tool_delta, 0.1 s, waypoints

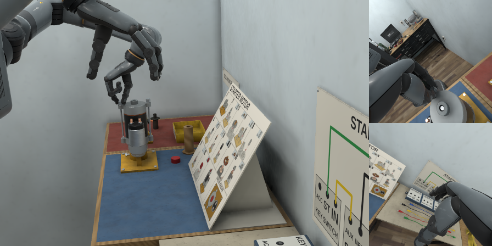R -119 176 870, 0 100 0, 100 0 -6, 96, tips 17 -13 122, 29 106 123, 6 107 125, -18 107 121. L -227 398 1512, 1 100 -1, 100 -1 2, 0, tips 15 -36 123, 24 -56 124, 6 -45 64, -13 -42 57. Base. Camera 1461, -1 31 95, 100 5 0

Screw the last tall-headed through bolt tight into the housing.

R499500500500500500500 L497500500500500514500t507470486i498528484m500500500r500500500 B500500500
